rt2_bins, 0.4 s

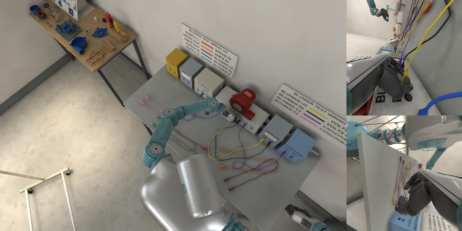R 378 -422 138, 58 27 -77, -42 91 0, 13, tips 17 27 106, 18 66 108, 7 44 74. L 614 126 50, 54 -22 -81, 17 97 -15, 2, tips 22 -35 106, 18 -58 108, 7 -45 63. Base. Camera 24 -63 1358, 23 35 -91, 69 -72 -11

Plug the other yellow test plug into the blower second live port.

0 128 128 128 128 128 128 220 128 128 128 128 128 128 128 128 128 125 129 131 128 128 128 233 128 133 129 127 122 127 128 128 130 128 128 128
